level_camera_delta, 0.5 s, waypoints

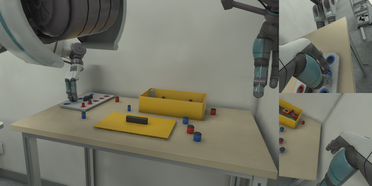R 309 114 544, 0 100 0, 58 0 81, 119, tips 21 -14 152, 30 130 154, 6 130 155. L -340 315 1127, 3 100 -2, -12 3 99, 11, tips 22 -42 154, 30 -75 154, 5 -73 155. Base. Camera 351, 0 25 97, 100 -2 0

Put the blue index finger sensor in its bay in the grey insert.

L500500500500500500506t500504500i500496500m500495500 B500500500
